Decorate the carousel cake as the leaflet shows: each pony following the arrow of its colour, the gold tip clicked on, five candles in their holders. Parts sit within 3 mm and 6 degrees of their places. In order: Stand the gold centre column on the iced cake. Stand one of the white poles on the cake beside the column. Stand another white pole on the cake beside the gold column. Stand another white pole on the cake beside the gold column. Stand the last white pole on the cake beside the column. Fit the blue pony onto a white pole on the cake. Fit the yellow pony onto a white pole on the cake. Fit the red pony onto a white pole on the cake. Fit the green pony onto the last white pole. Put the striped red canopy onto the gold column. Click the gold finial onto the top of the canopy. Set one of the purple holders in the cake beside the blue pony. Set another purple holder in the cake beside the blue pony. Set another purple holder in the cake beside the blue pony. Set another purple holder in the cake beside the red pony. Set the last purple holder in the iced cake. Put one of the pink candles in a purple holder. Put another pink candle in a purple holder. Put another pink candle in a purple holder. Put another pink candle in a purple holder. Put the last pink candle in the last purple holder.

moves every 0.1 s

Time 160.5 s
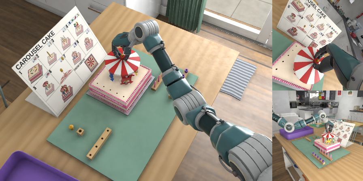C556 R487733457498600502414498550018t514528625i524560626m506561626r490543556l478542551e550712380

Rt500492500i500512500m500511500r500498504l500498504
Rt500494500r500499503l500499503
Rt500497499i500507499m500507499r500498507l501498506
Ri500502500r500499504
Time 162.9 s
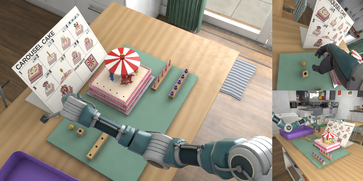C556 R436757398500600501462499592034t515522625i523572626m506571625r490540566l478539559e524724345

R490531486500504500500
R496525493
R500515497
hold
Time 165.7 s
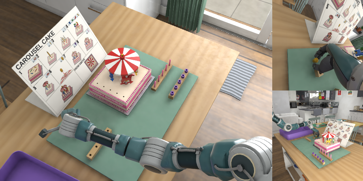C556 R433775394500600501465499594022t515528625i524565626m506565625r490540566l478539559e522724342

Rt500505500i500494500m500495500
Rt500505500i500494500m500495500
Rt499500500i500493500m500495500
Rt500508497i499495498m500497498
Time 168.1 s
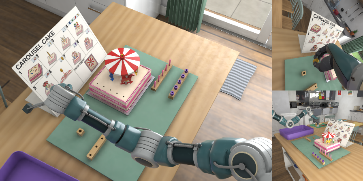C556 R433729394500600501465499594009t516535624i525557625m506560625r490542556l478541551e515715345

R501463500
R501472499
R502480499500501500500e495489506
R502490499
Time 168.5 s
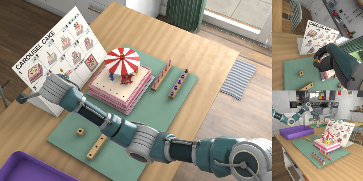C556 R433717394500600501465499594009t516535624i525557625m506560625r490542556l478541551e511710346

hold
hold
B500500498
B498499490
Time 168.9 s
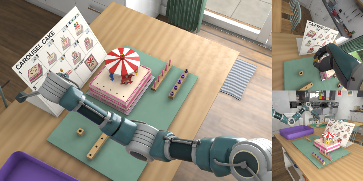C556 R434716395500600501466499594009t516535624i525557625m506560625r490542556l478541551e511709347

R502499500 B496497477
B493496461
B490495447
B488494436
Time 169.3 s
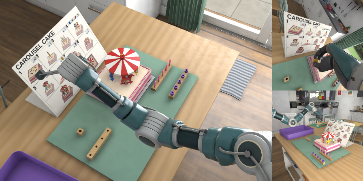C556 R450716418500600501477499597009t516535624i525557625m506560625r490542556l478541551e519709359

B487493429
B486492424
B486492423
B486493426
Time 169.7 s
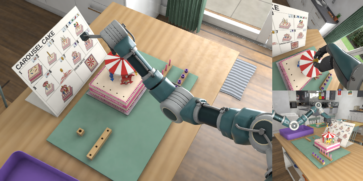C556 R486716455500600501499499600009t516535624i525557625m506560625r490542556l478541551e540709381

B487494432
B489495440
B492495451
B494496465
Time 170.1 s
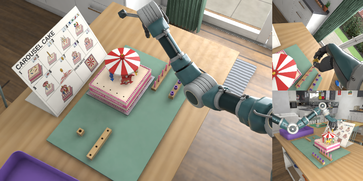C556 R518716477500600501515499599009t516535624i525557625m506560625r490542556l478541551e561709396

B497498481
B499499491
B502497488
B505493475
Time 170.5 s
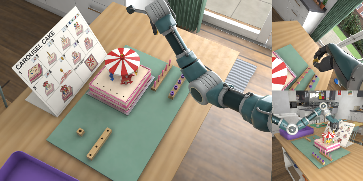C556 R524716481500600501519499598009t516535624i525557625m506560625r490542556l478541551e566709400

B508489458
B510485444
B511482434
B512480428
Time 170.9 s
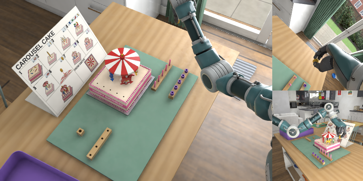C556 R552716501501600500535499594009t516535624i525557625m506560625r490542556l478541551e578709412

B513479424
Rt504526489r500501500 B513479424
B513480426
B511482432
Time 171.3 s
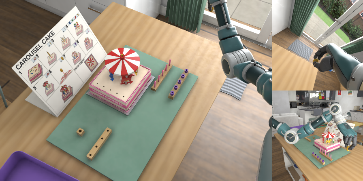C556 R592716520500600500554499584009t516535624i525557625m506560625r490543556l478541551e599709427

B510484440
B508487452
B506491465
B504495481
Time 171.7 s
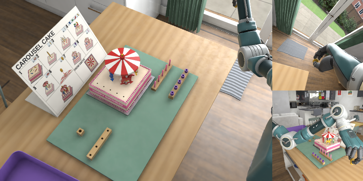C556 R618716526500600500565500576009t516535624i525557625m506560625r490543556l478541551e614709435

hold
hold
hold
hold
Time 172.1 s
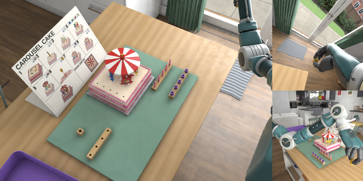C556 R618716526501600500565499576009t516535624i525557625m506560625r490543556l478541551e615709435

hold
R494492495500497500500
R484485490500494500500
R471484483500489500500
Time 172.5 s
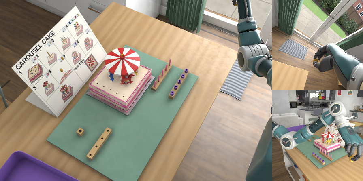C556 R614712524501600500560499580009t516535624i525557625m506560625r490543556l478541551e614709435

R461488478500485500500
R454494474500483500500
R452497473500482501500
R451500474500481501500
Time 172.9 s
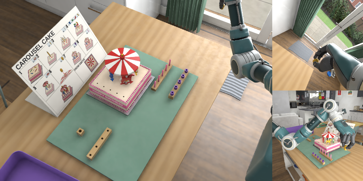C556 R595710514500600501539499592009t516534624i525557625m506560625r490543556l478541551e609714431

R452500474499481500500
R452501473499481500500
R452500473500481501500
R452501473500481501500
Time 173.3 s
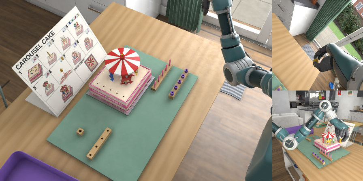C556 R575711503500600501513499599009t516535624i525557625m506560625r490543556l478541551e603719426

R452501474499481500500
R452500474499482500500t503526489i496487495m499485492
R452500473500482501500e486503493
R452500473500481501500
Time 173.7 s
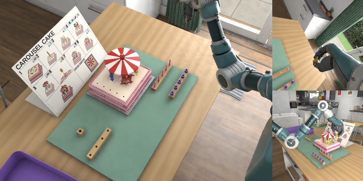C556 R555711493500600501486499599009t516534624i524557625m506560625r490543556l478541551e596721422

R453500473500481501500
R452500474499481501500
R452501474499481501500
R452501474500481501500
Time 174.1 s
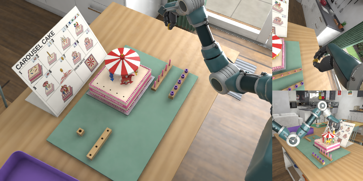C556 R535711482499600500460499591009t516534624i524557625m506560624r490543556l478541551e589721419

R452500473500482501500
R452500473500482500500
R452500473500481500500
R452501473500481501500
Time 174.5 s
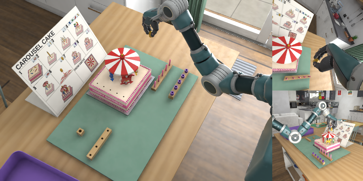C556 R515712471500600500437499577009t516534624i524557625m506560624r490543556l478541551e581719415

R452501474500481501500
R453504474500482501500
R455508474500482501500e486491497
R461514477500484501500e494493501
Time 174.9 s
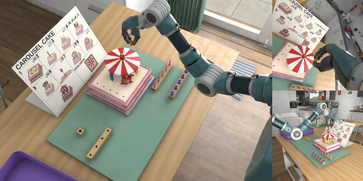C556 R495714461499600500419499558009t516534624i524557625m506560624r490543556l478541551e573716413

R469518482500488500500e497496500
R481520489500493501500t502526489i497487495
R491518494500496501500
R498511497
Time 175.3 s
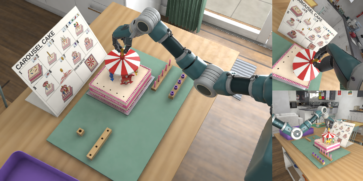C556 R488722457499600500413499550009t516534624i524557625m506560624r490543556l478541551e573716412

hold
hold
hold
R500500498500500501500
R500501498499500503500
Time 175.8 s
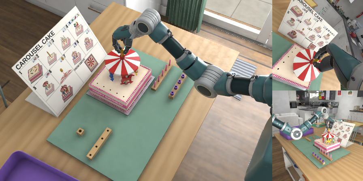C556 R488722457498600500413498550009t516534624i524557625m506560624r490543556l478541551e573716412

R500501499499500503500
R501501499500500502500
R501501499
R500502498
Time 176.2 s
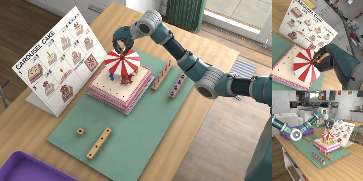C556 R488723457495600499414496550009t516534624i524557625m506560624r490543556l478541551e574718411

R500502499
R500502498
R501502499
R501502499
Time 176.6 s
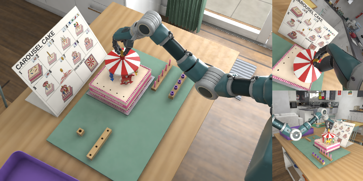C556 R488724457495600499414496550009t516534624i524557625m506560624r490543556l478541551e574718411

R501502499t501526489
R501502498
R501502498
R500501498
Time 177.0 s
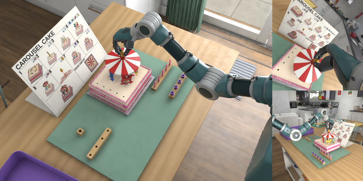C556 R488725457495600499414496550009t516534624i524557625m506560624r490543556l478541551e575718411

hold
R500501499
hold
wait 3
R501501498
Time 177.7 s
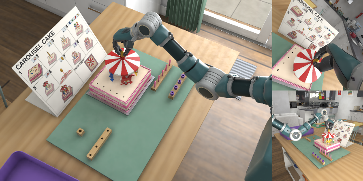C556 R488725457495600499414496550009t516534624i524557625m506560624r490543556l478541551e574718411

R501504498
R501506498
R501508498
R500510499
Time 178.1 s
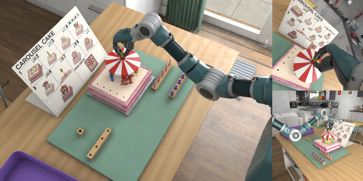C556 R488726457494600500414495550009t516534624i524557625m506560624r490543556l478541551e575719410

R500511499
R500513499
R501514498
R500500499500500499500t503526489m499488495
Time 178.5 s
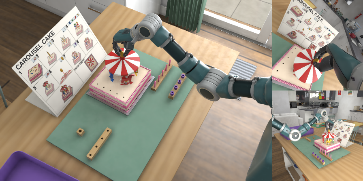C556 R488726457493600500414494550009t516534624i524557625m506560624r490543556l478541551e575719410

R501501498
R500502499
hold
hold
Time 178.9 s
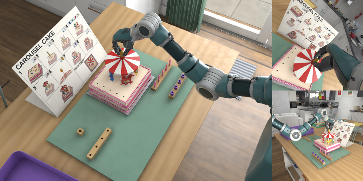C556 R487726458494600500414495550009t516535624i524557625m505560624r490543556l478541551e575719411

hold
R501501498499500499500
R501499498
R501498498
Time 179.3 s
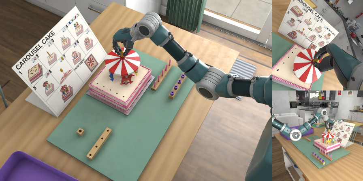C556 R488726457495600499414496550009t516535624i524557625m505560624r490543556l478541551e574718411

hold
hold
hold
Rt501520493i498490496m500490496
Rt500507498i499497499m500496499
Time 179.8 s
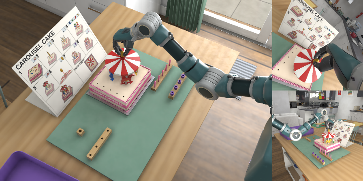C556 R488725457495600499414496550009t516535624i524557625m505561625r490543556l478541551e574718411

Rt500499500i500501500m500501500
Rt500499500i500502500m500501500
Rt500499500i500502500m500502500
Rt500498500i500502500m500502500
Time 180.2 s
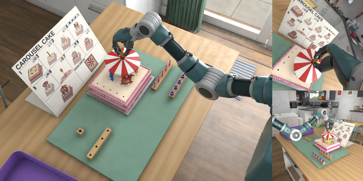C556 R488725457495600499414496550014t515532624i525560625m505563625r490543556l478541551e574718411

Rt500494500i500507500m500506500r500499501l500499501
Rt500493500i499509500m501508500r500500503l501497503
Rt500495500i499507500m501505500r500499504l500498505
Rm501501500r500497505
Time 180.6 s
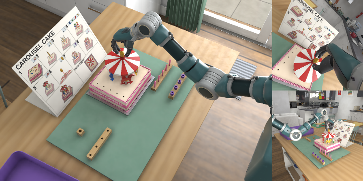C556 R488725457495600499414496550028t515526624i524568625m506570625r490542560l478539554e574718411

R501498498r500497504l500500502
R503489498r500498504l500501503
R507480499r500500502
R518476501r500500502l500501503
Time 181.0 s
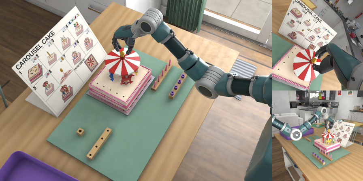C556 R490720457495600499414496550028t515525624i524569625m506569625r490540564l478540558e574717412

R531479503r500500502
R543486505500500499500l501500501
R549493507r500501501l501499501
R552498507
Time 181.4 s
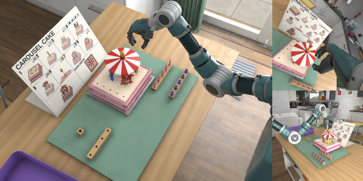C556 R508715460495600500414496550028t515525624i524569625m506569625r490540566l479540559e582720415

R553501507500500498500
R553503506
R552503506
R552503507500500499500
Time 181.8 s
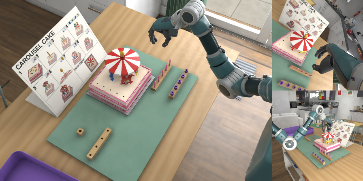C556 R529717464497600500414497550028t515525624i524569625m506569625r490540566l479539560e597726417

R553504507500500498500
R552505507
R551507506e531508496
R545509505500500499500e527508494
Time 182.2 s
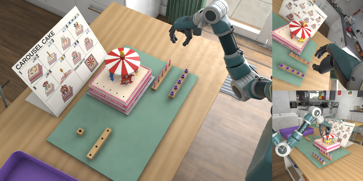C556 R551720467498600500414498550028t515525624i524569625m506569625r490540566l479539560e611730416

R537512504500500498500e524507493
R525513503
R515513501
R506509499
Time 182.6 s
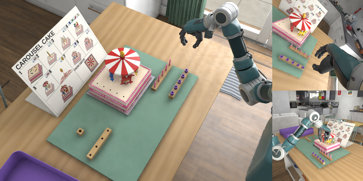C556 R560725469499600500414499550028t515525624i524569625m506569625r490540566l479539560e619732413

hold
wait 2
Rt500499501i500502501m500499500
Rt500491502i499511502m499492496
Rt499478502i496524502m499481479
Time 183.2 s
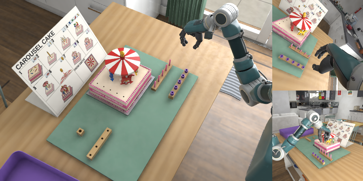C556 R560725469500600500414500550031t515523625i523572626m506567624r490540566l479539560e620733412

Rt500469499i495530499m500476460
Rt500471497i493525496m500485458
Rm500494473
Rm501500488
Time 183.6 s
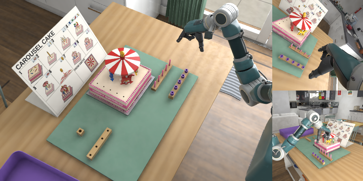C556 R560725469500600500414500550068t515490624i516602625m506544579r490540566l479539560e620733412

hold
Rm501500498
Rm500500499
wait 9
R502510499t500508502i499497501
